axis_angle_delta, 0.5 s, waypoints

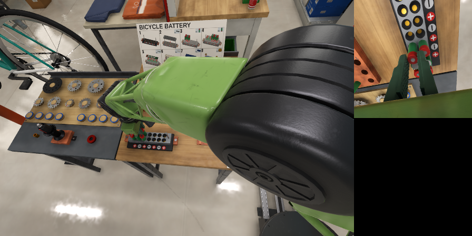R 966 189 83, 0 -1 -100, -64 77 -1, 17. Camera 595 225 727, 41 -25 -88, -69 -71 -12

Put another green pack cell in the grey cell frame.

position: 0.0 0.0 -0.7; gripper: 1.0
